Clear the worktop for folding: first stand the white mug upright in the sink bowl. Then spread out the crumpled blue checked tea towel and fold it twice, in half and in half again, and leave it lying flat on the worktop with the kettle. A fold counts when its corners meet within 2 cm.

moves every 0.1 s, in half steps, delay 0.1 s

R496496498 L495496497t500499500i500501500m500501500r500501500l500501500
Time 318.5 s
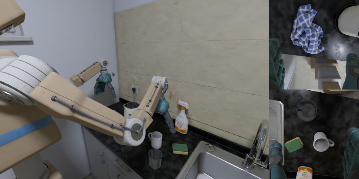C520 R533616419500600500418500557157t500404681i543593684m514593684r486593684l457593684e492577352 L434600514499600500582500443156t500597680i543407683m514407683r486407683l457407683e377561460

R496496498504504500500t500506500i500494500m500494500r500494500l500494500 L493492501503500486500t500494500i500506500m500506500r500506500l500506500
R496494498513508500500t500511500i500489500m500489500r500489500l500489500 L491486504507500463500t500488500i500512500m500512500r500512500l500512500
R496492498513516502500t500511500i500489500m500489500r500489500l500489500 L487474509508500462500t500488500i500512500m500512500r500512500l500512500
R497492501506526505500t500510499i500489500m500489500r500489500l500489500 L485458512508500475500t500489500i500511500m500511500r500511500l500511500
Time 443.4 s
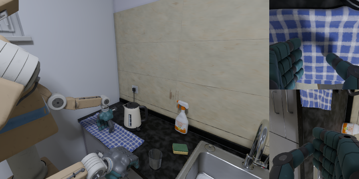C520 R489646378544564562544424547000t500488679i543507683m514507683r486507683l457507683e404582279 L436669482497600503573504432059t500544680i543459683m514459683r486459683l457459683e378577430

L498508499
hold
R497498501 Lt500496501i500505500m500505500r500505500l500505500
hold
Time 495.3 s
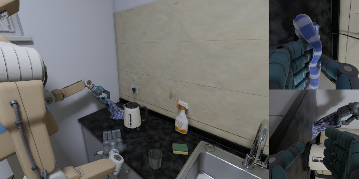C520 R457654436477518596495402517050t500461680i543536684m514536684r486536684l457536684e428598318 L428627538549579537563439548000t500514677i543492683m514492683r486492683l457492683e346579447

L497474496500502500500
L497454496499502502500
L496434495498504504500
L495420497
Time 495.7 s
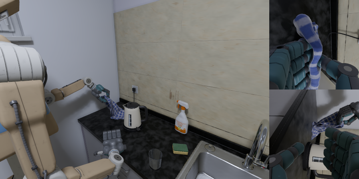C520 R457654436477518596496402517050t500461680i543536684m514536684r486536684l457536684e428598318 L428620538549580536564439547000t500514677i543492683m514492683r486492683l457492683e345578449

L495414497499504502500
L496412495498506504500
L494412495
L495416497498504504500
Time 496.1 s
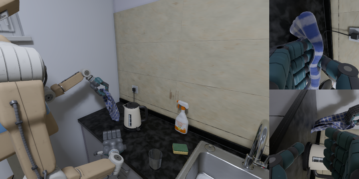C520 R457654436477518596496402517050t500461680i543536684m514536684r486536684l457536684e428598318 L427602537548581533567441545000t500514677i543492683m514492683r486492683l457492683e344573455

L496428495
L497446496499504502500
L499466497
L499480497
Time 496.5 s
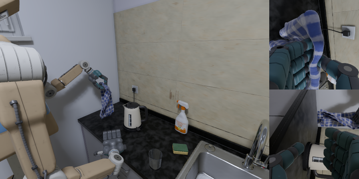C520 R457654436477518596495402517050t500461680i543536684m514536684r486536684l457536684e428598318 L426589537548582532569443544000t500514677i543492683m514492683r486492683l457492683e344569460

hold
hold
hold
hold
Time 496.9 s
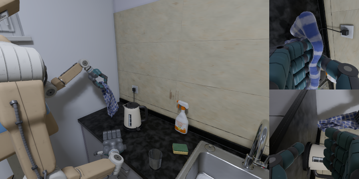C520 R457654436477518596495402517050t500461680i543536684m514536684r486536684l457536684e428598318 L426588537548582531569443544000t500514677i543492683m514492683r486492683l457492683e344568460

hold
hold
hold
hold
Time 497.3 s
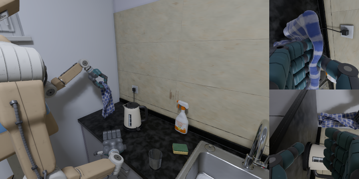C520 R457654436477518596495402517050t500461680i543536684m514536684r486536684l457536684e428598318 L426588537548582531569443544000t500514677i543492683m514492683r486492683l457492683e344568460

hold
hold
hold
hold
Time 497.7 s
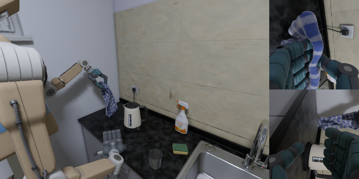C520 R457654436477518596495402517050t500461680i543536684m514536684r486536684l457536684e428598318 L426588537548582531569443544000t500514677i543492683m514492683r486492683l457492683e344568460

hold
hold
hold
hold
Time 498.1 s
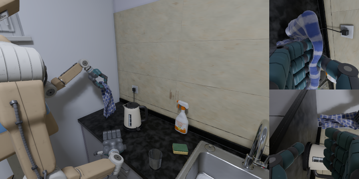C520 R457654436477518596495402517050t500461680i543536684m514536684r486536684l457536684e428598318 L426588537548582531569443544000t500514677i543492683m514492683r486492683l457492683e344568460

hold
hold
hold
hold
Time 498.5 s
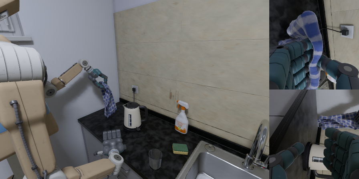C520 R457654436477518596495402517050t500461680i543536684m514536684r486536684l457536684e428598318 L426588537548582531569443544000t500514677i543492683m514492683r486492683l457492683e344568460

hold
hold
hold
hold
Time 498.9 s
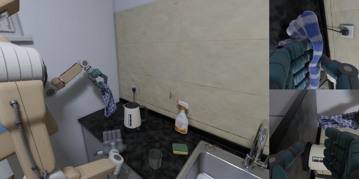C520 R457654436477518596495402517050t500461680i543536684m514536684r486536684l457536684e428598318 L426588537548582531569443544000t500514677i543492683m514492683r486492683l457492683e344568460

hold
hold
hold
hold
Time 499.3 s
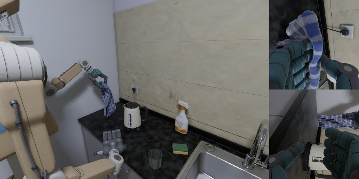C520 R457654436477518596495402517050t500461680i543536684m514536684r486536684l457536684e428598318 L426588537548582531569443544000t500514677i543492683m514492683r486492683l457492683e344568460

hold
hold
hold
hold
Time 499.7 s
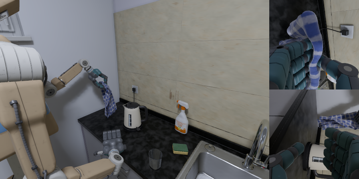C520 R457654436477518596495402517050t500461680i543536684m514536684r486536684l457536684e428598318 L426588537548582531569443544000t500514677i543492683m514492683r486492683l457492683e344568460

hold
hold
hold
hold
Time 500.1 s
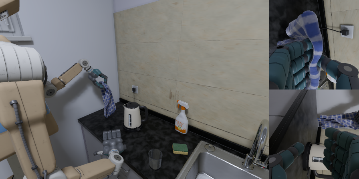C520 R457654436477518596495402517050t500461680i543536684m514536684r486536684l457536684e428598318 L426588537548582531569443544000t500514677i543492683m514492683r486492683l457492683e344568460

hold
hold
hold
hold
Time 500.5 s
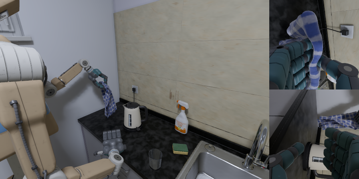C520 R457654436477518596495402517050t500461680i543536684m514536684r486536684l457536684e428598318 L426588537548582531569443544000t500514677i543492683m514492683r486492683l457492683e344568460

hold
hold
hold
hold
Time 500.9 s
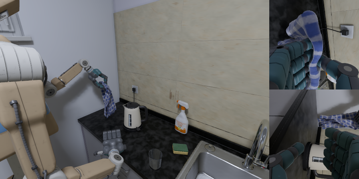C520 R457654436477518596495402517050t500461680i543536684m514536684r486536684l457536684e428598318 L426588537548582531569443544000t500514677i543492683m514492683r486492683l457492683e344568460

Rt500499500i500501500m500501500r500501500l500501500 L500496496
R499492497498498504500t500494500i500506500m500506500r500506500l500506500 L495496488501502498500
R498488495495498511500t500488500i500512500m500512500r500512500l500512500 L487498478503504495500
R497482492491498518500t500483500i500516500m500516500r500516500l500516500 L470500462505506489500
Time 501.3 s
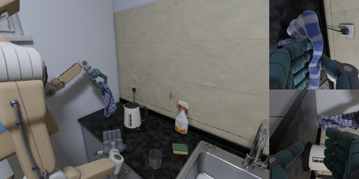C520 R457653436475519595499402519058t500457680i543541684m514541684r486541684l457541684e428598317 L425588535550581531569441543000t500514677i543492683m514492683r486492683l457492683e341570459

R494474490489496526500t500480500i500518500m500518500r500518500l500518500 L457500444510508485500
R491470491487494529500t500479500i500519500m500519500r500519500l500519500 L447502432512510481500
R494468490485494530500t500483500i500515500m500515500r500515500l500515500 L443504426513510480500
R496468491484494532500 L443506423511510479500
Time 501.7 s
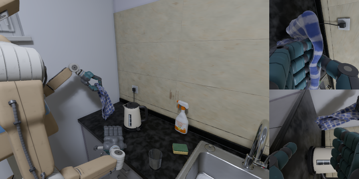C520 R455648434467523592519406530100t500437681i543562684m514562684r486562684l457562684e429598314 L414589522561571535563429533000t500514677i543492683m514492683r486492683l457492683e320580448

R496470491485494533500 L443506422511508479500
R496470491486494531500 L444508424510506480500
R494470490486494531500 L444510424506504483500
R494470490485496533500 L445514427505504487500
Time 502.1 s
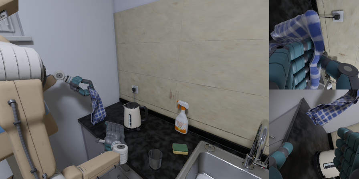C520 R453642433458524587539418542109t500431681i543566684m514566684r486566684l457566684e433597313 L401591505572559537553419525000t500514677i543492683m514492683r486492683l457492683e294581431

R494470490484496532500 L448516431505502491500
R494470490485494530500 L449518433504500493500
R496470491486494531500 L450520434501498494500
R496470491485494533500 L450524434499498497500
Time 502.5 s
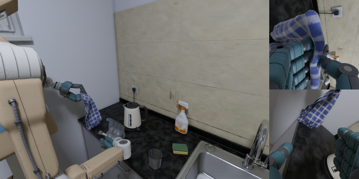C520 R452636431449523583555435553109t500431681i543566684m514566684r486566684l457566684e436597313 L390596490576553538548415523000t500514677i543492683m514492683r486492683l457492683e277577414

R494470490485494533500 L452526435500496500500
R494470490486494531500 L458532442498492504500
R494470490486494531500 L466540453496488507500
R494470490486494531500 L475550465494486512500
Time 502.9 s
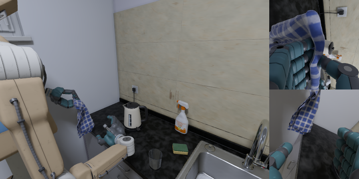C520 R450629429440519578566458562109t500431681i543566684m514566684r486566684l457566684e440597314 L380604478572556542549417527000t500514677i543492683m514492683r486492683l457492683e271576396

R494472490485494530500 L484556474490484515500
R494472490484494532500 L489558481486482518500
R494472490485496533500 L492554485485482517500
R494472490487496529500 L497540489489486512500
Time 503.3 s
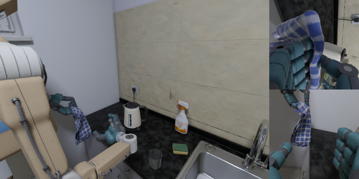C520 R449624427433513573571483568109t500431681i543566684m514566684r486566684l457566684e443596315 L377617474559567545554426541000t500514677i543492683m514492683r486492683l457492683e285585383

R493474492488494528500 L496524491494490508500
R494480495492496520500 L496510495
R496486495495498513500 L496502498497498501500
L498498499
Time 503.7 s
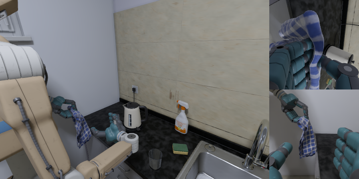C520 R447619426430507571571499571109t500431681i543566684m514566684r486566684l457566684e444596315 L376621473554571545554429546000t500514677i543492683m514492683r486492683l457492683e290588379

hold
hold
hold
hold
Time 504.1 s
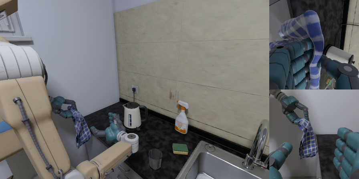C520 R447619426429507571571500571109t500431681i543566684m514566684r486566684l457566684e445596315 L376621473554571545554430546000t500514677i543492683m514492683r486492683l457492683e290588380

hold
hold
R499500497 L499500497
R499510497e503512504 L499510497e502512501
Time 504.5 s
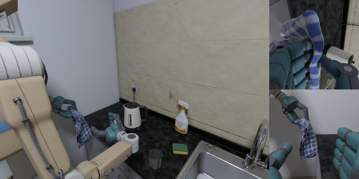C520 R447620426429507571571500571109t500431681i543566684m514566684r486566684l457566684e445596315 L376621473554571545554430546000t500514677i543492683m514492683r486492683l457492683e290588380

R499524497e503526504 L499522497e501528503
R499536497e503538504 L499534497e501540503
R499544497e503542504 L501544498e504544500
R499550497e502542505 L499550497e506544496
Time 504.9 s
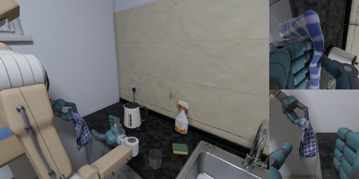C520 R447628426429507571571500571109t500431681i543566684m514566684r486566684l457566684e445604316 L376629473554571545554430546000t500514677i543492683m514492683r486492683l457492683e291595379

R499544497e502540505 L499544497e503542499
R499536497e503540504 L499536497e501540503
R499534497e503540504 L498534499e501540503
R499534497e502540501 L498532499e500540504
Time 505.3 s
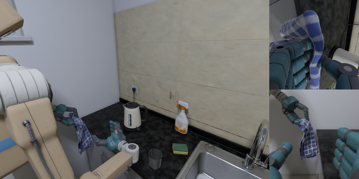C520 R447637426429507570571500571109t500431681i543566684m514566684r486566684l457566684e445613316 L376639473554571545554430546000t500514677i543492683m514492683r486492683l457492683e291604379

R501538498e503540504 L501536498e503542504
R501538498e503540504 L501536498e503542504
R498536499e501540503 L499536497e501540503
R498534499e502540501 L499534497e498540504
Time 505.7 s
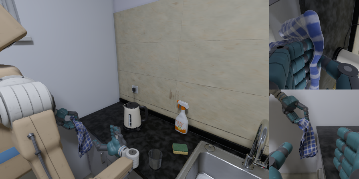C520 R447646426429507571571500571109t500431681i543566684m514566684r486566684l457566684e445621316 L376648473554571545554430546000t500514677i543492683m514492683r486492683l457492683e291613379

R499536497e502540501 L499538497e501542503
R499534497e502540501 L498534499e500540504
R499524497e503538499 L498522499e495538511
R501510498e503524499 L501508498e495524509
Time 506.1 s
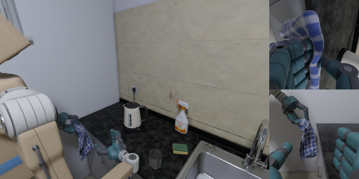C520 R447654426429507571571500571109t500431681i543566684m514566684r486566684l457566684e445630315 L376655473554571545554430546000t500514677i543492683m514492683r486492683l457492683e290621379

hold
hold
hold
hold
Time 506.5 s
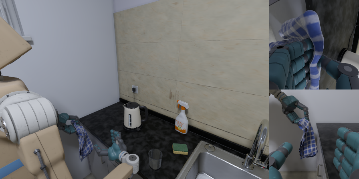C520 R447654426429507571571500571109t500431681i543566684m514566684r486566684l457566684e445631315 L376655473554571545554429546000t500514677i543492683m514492683r486492683l457492683e290622380

R498498499
hold
hold
hold
